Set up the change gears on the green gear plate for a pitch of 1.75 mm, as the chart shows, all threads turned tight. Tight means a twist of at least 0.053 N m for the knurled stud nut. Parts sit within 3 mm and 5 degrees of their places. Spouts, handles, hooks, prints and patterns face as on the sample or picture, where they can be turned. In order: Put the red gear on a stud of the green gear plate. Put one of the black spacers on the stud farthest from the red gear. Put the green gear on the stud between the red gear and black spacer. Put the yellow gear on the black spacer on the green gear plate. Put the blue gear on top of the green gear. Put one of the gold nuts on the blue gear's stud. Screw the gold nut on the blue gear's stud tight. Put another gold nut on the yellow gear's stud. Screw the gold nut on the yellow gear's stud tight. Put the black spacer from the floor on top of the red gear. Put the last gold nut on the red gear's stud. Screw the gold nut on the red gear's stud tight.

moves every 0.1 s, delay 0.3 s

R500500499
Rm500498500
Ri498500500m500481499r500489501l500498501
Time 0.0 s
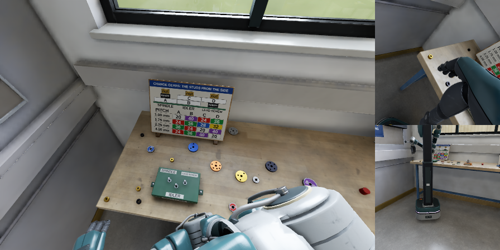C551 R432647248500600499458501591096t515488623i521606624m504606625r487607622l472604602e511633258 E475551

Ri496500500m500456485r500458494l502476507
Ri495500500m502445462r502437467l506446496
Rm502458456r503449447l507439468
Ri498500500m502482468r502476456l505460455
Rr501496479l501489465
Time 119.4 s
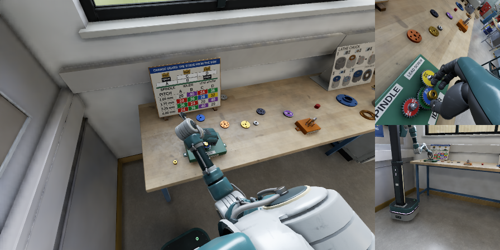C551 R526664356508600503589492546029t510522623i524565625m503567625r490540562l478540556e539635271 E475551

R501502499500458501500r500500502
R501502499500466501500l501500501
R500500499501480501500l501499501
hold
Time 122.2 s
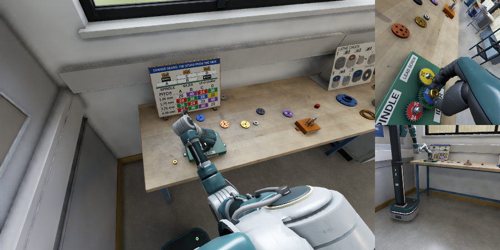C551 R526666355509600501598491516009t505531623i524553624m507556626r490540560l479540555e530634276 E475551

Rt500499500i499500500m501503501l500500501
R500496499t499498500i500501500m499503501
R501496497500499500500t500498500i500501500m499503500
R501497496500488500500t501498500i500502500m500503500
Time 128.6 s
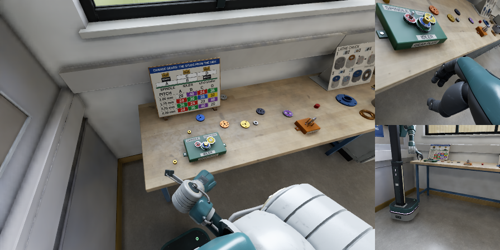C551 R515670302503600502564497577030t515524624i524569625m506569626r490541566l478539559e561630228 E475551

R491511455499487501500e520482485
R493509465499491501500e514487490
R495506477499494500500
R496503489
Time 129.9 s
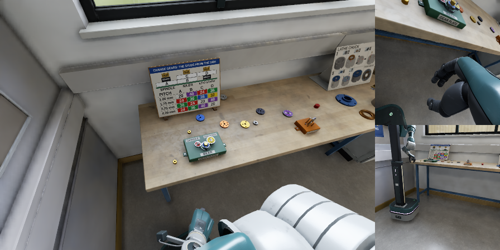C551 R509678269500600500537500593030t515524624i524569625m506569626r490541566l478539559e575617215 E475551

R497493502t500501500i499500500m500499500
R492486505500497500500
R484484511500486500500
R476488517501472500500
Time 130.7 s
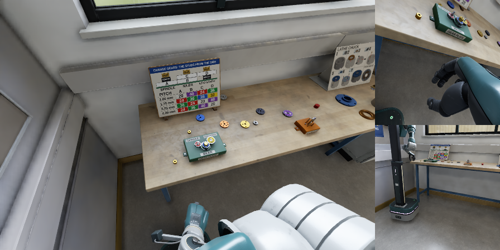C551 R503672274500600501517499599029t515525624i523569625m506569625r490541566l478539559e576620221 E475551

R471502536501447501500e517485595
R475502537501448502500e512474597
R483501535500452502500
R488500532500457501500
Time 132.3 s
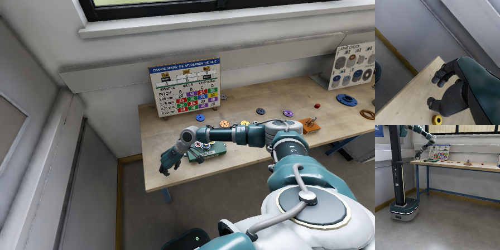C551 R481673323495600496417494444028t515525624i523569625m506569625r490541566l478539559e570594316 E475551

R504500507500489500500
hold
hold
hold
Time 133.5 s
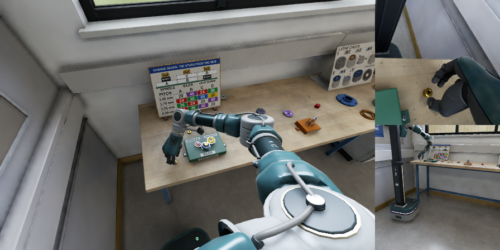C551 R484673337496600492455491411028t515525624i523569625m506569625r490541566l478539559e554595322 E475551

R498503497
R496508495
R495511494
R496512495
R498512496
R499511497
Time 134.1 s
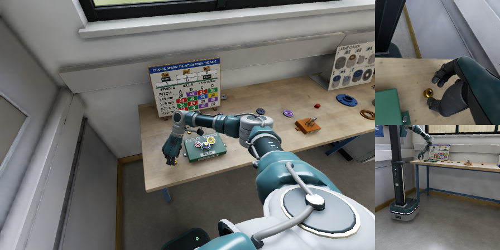C551 R484675336496600492455491411028t515525624i523569625m506569625r490541566l478539559e553596322 E475551

R499508498
hold
hold
Rt499502500i500496500m500496500
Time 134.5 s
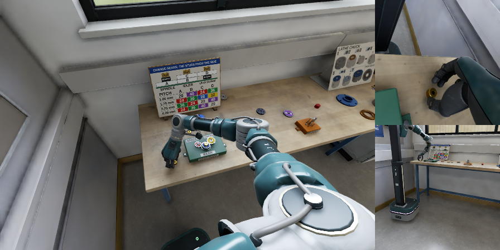C551 R483680335496600492455491411028t515525624i523569625m506569625r490541566l478539559e551599321 E475551

Rt499503500i500495500m500495500
Rt499503500i500495500m500494500
Rt499503500i500495500m500494500
Rt499504500i500495500m500494500
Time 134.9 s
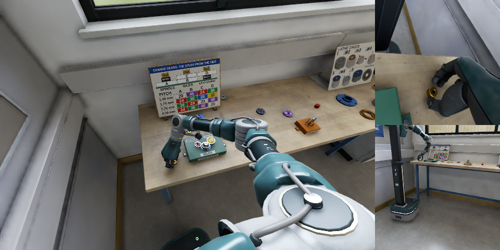C551 R482680335496600492455492411027t516526624i523568625m506568626r490541566l478539559e550599321 E475551

Ri500495500m500494500
Rt499505500i500495500m500494500
Rt499505500i500498500m500494500
Rt499501500i500500499m500494500
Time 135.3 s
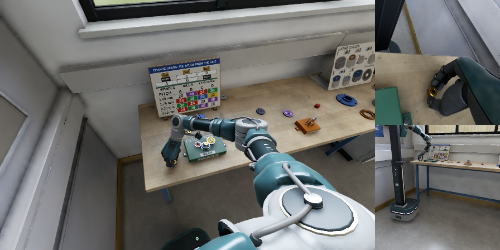C551 R482680335496600493455492411019t516527624i523561626m506560626r490541566l478539559e550599321 E475551

Rt499508498i500496498m500497498
Rt500516495i499492497m499495496r500500498l501500498
Rt501524492i498489496m499492494r500500497
Rl501500497
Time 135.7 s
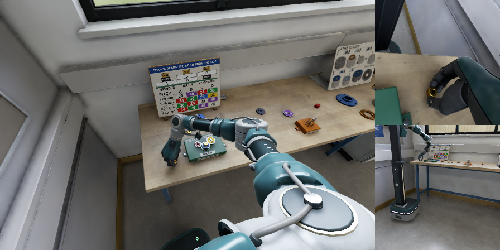C551 R482680335496600493455492411015t516527625i524559626m507554626r490541566l478539559e550599321 E475551

R500502497i498489496r500500497
R500498497i498488496r499500497l500500498
R500491497l500500498
R504481500t502517495i497490497m499494497r500500497l500500498e509489505
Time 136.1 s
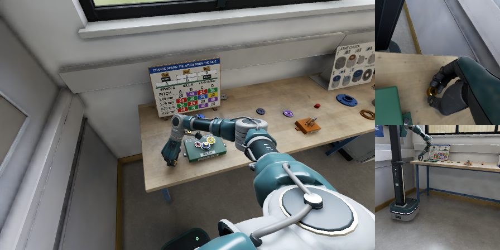C551 R482680335496600493455492411011t516529624i524558625m506553625r491540563l479540557e550599321 E475551

R514473506500498500500t502515496i497491497m499495498l500501498
R523472511500495500500r500501497l500501498
R523479511500489500500l500501498
R521487510500483500500r500501498l500501498
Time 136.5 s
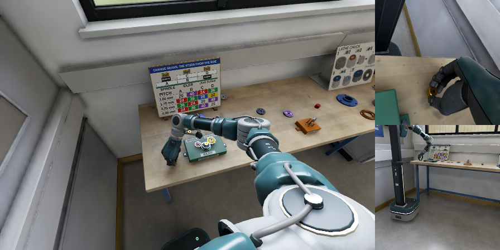C551 R483676335496600492456491411011t515530624i524558625m506554625r490540560l479540555e553597321 E475551

R522490512500481500500t502517495i499490496m500494497r500501498
R527490514500481499500t502519494i498489496m500493496l500501499
R532489516500481499500r499501499
R535489516500481499500t503520494i498489496r499502499
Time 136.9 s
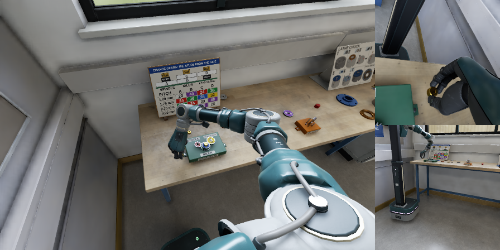C551 R492668340497600492470491405012t515529624i523558626m506554625r490541557l478541552e556591324 E475551

R535489517500482499500t503522493i498488495m500492496e501487506
R533490517500482499500r500501500e501486505
R533489517500481500500
R531490515500481500500
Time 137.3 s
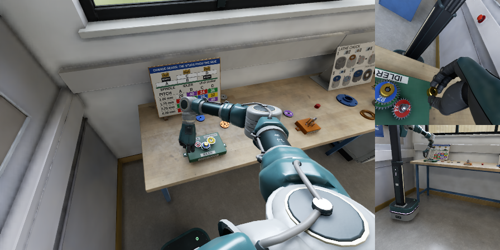C551 R506663347499600491497491400011t515530624i523558625m506554625r490542556l478542551e557587325 E475551

R525492512500482499500t502519494i498489497m499493497
R520495509500483499500i498489496
R518498508501487499500t502518495m499494497
R518500508501491499500t502515495i498490496m499495497
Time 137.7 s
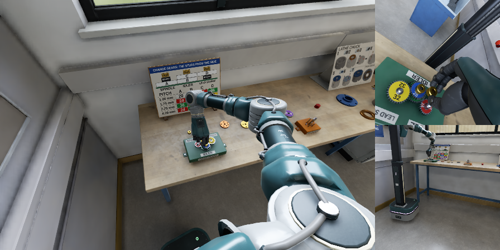C551 R520659354501600491524491403011t516530624i524558625m507554625r490543556l478542551e559582327 E475551

R516505507i498491497
R511508505500499500500
R505506502
hold
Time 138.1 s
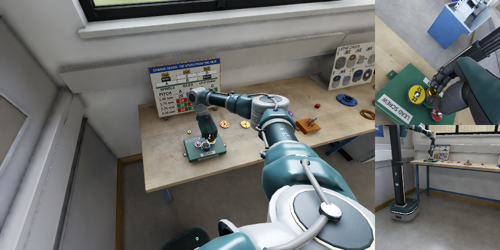C551 R529659359504600492543491410011t516529624i524558625m507554625r490543556l478542551e559580327 E475551

hold
hold
hold
R500499498
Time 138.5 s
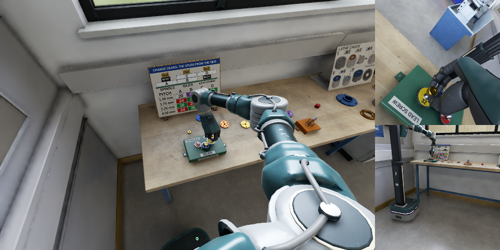C551 R532661360504600492544491411011t516530624i524559626m506554625r490543556l478542551e559581327 E475551

R500498498
hold
Rt503515496i498489496m500495498
hold
hold
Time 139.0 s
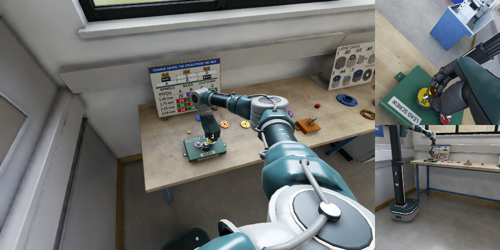C551 R532661360504600492544491411011t516530624i524559626m506554625r490543556l478542551e559581327 E475551

hold
hold
Re499507498
Rt502517495i497489496
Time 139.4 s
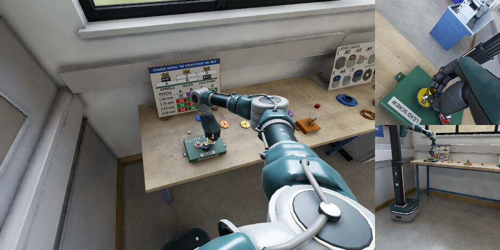C551 R532661360504600492544491410012t516529624i525558626m507554625r490543556l478542551e559581327 E475551

R498501498501500498500e496509497
R496502499502500496500
R496506498502500495500
R496507499502500496500
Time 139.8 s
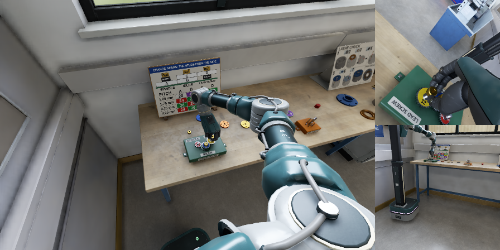C551 R532661360504600492544491410012t516529624i525558626m507554625r490543556l478542551e559583327 E475551

R498508499
R499508498
R500506498501510500500
R500502499501524500500t502516496
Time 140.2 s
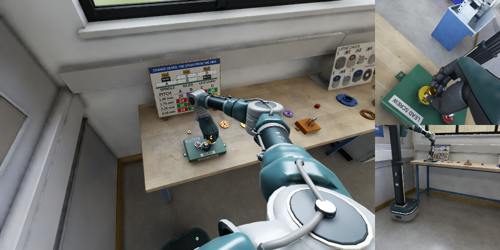C551 R531663361509599494543491410012t516529624i524558626m507554625r490543556l478542551e556585326 E475551

R501500500500538501500t503517495
R502501500500549501500t503519494i497487495m499494497
R503501499500555500500t503521493i497486495m499493497e523504491
R504501498500556500500
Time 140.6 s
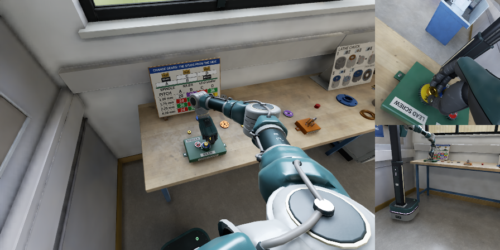C551 R531666361509599494528492404012t516530624i524558626m507554625r490543556l478542551e556587326 E475551

R504501497500557500500
R505502496500557500500
R505502496500557500500
R505502495500557500500
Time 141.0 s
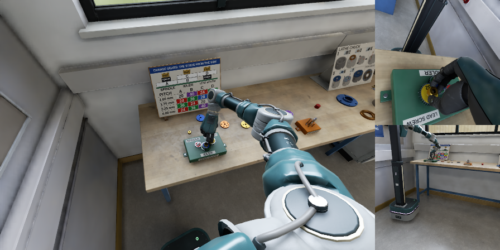C551 R531666361502599489454491411011t516530624i524558626m506554625r490543556l478542551e566589321 E475551

R505502494500557500500e550482464
R505502493499556500500t507520493i497486494m500491495e543475469
R504502492499545501500e530476478
R502502492500529500500
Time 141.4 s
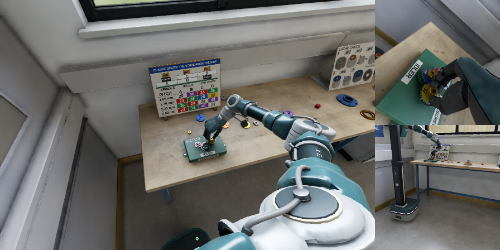C551 R531665362493599492404492475011t514531624i524558626m506555626r490543556l478542551e588588308 E475551

R501502492499519499500t506518494i498483493m499488494
R501502492499516499500
R501502491499516499500
R501502491499516499500
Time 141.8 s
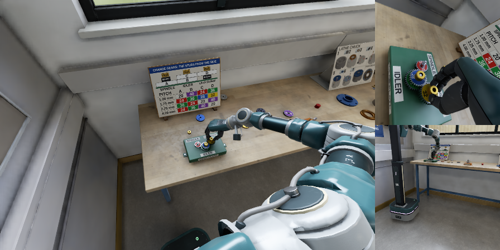C551 R532665362489599498408490538011t516532624i523561626m507557626r490543556l478542551e601578298 E475551

R501502492499515499500
R501503492499514499500t503517494i495482493
R500502491499513499500
R500502491499513499500
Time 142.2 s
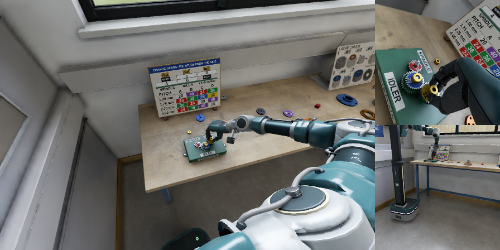C551 R532665362489599501420490560011t517533624i526560626m507557626r490543556l478542551e603574297 E475551

R500502491499513499500
R500502491499512499500e502515489
R500502492500512500500e502514489
R500502492500513500500
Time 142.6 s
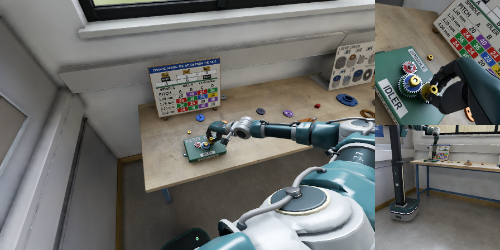C551 R532665362489599503434490575011t518533624i525561626m507556626r490543556l478542551e604573296 E475551

R500502492499513499500t500516495
R499502492499515499500
R498502492499530499500
R498502492499546500500
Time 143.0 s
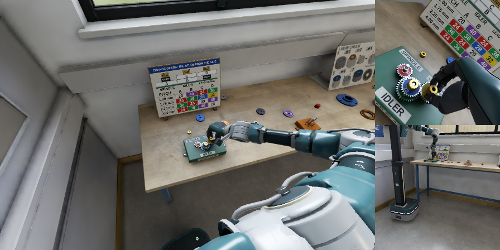C551 R532665361489599505450490586011t519533624i525561626m507556626r490543556l478542551e605578292 E475551

R498502492500555500500
R498501493500557500500m499491495
R497501494499557500500
R496501495499557500500t498517494i496481492m499493497
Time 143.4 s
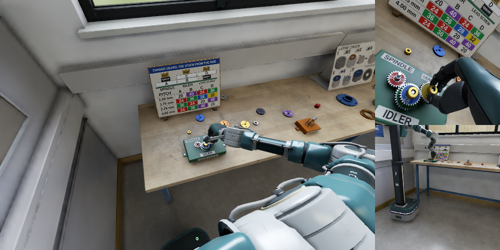C551 R532665361492599508490491599011t519532624i524561626m507555625r490543556l478542551e602590287 E475551

R496500496499557500500
R496500497499554500500e434529515
R496500497499540499500e451515514
R497500497499526499500
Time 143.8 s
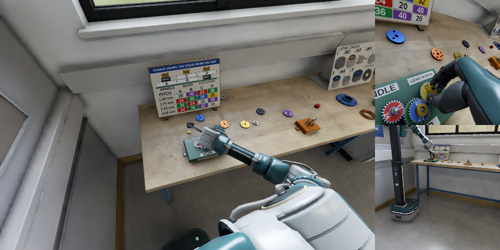C551 R532666361500599512567491574010t519531624i524560626m506553624r490543556l478542551e581616285 E475551

R496498499500518500500e457517492
R497499498500516500500e443523480
R497500498500516500500t502520493i497484494m500494497e443517484
R497500498500516499500e450508492
